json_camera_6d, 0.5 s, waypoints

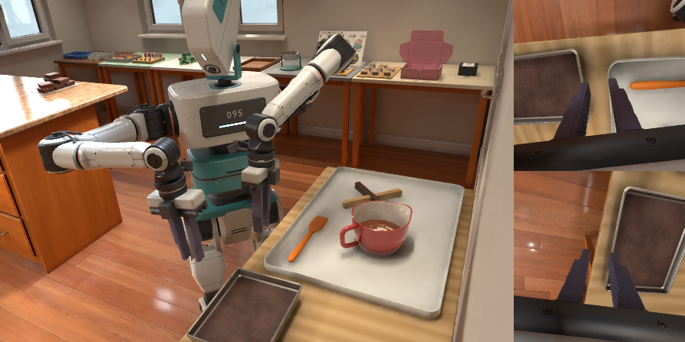R -153 198 993, 19 90 38, 88 1 -47, 28. L 12 139 1090, 1 94 33, 43 -30 85, 28. Base. Camera 762, -7 -90 -44
{"right": {"position": [-0.153, 0.198, 0.993], "rotation": [0.425, -0.426, 0.799, 0.885, 0.009, -0.466], "gripper": 0.028}, "left": {"position": [0.012, 0.139, 1.090], "rotation": [-0.903, -0.136, 0.407, 0.429, -0.303, 0.851], "gripper": 0.028}, "base": [0.000, 0.000, 0.000]}

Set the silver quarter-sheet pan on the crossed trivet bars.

{"right": {"position": [-0.126, 0.308, 0.964], "rotation": [0.440, -0.424, 0.792, 0.878, 0.016, -0.479], "gripper": 0.028}, "left": {"position": [0.038, 0.250, 1.057], "rotation": [-0.895, -0.140, 0.424, 0.446, -0.295, 0.845], "gripper": 0.028}, "base": [0.000, 0.000, 0.000]}
